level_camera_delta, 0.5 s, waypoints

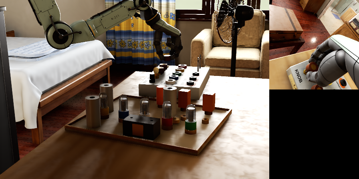R 131 336 1638, 0 100 0, 94 0 34, 22, tips 20 34 148, 31 76 150, 8 75 150, -13 51 67. Camera 433, -1 28 96, 100 2 0

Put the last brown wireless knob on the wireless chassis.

R499509499502500501485t502519495i499490497m500492497r500500500
